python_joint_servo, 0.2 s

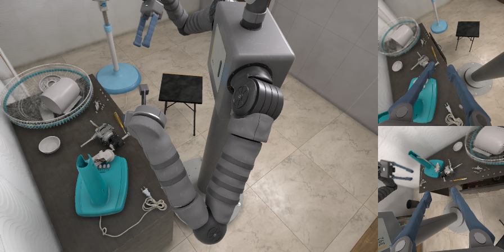R joints 23 48 11 142 -123 118 -8, 374 -202 1104, 32 67 -67, 55 -71 -44, 55. L joints 23 43 -8 140 -131 112 -73, 380 136 1028, 19 -67 -72, -96 3 -28, 34. Camera 293 672 1675, -10 -61 -79, -99 8 7
right.servo_j([0.396, 0.832, 0.196, 2.472, -2.143, 2.068, -0.134])
right.gripper.move(0.055)
left.servo_j([0.399, 0.757, -0.145, 2.443, -2.282, 1.951, -1.271])
left.gripper.move(0.034)

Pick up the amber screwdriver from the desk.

right.servo_j([0.501, 0.831, -0.010, 2.434, -2.292, 2.140, 0.157])
right.gripper.move(0.047)
left.servo_j([0.471, 0.723, -0.429, 2.470, -2.590, 1.947, -1.154])
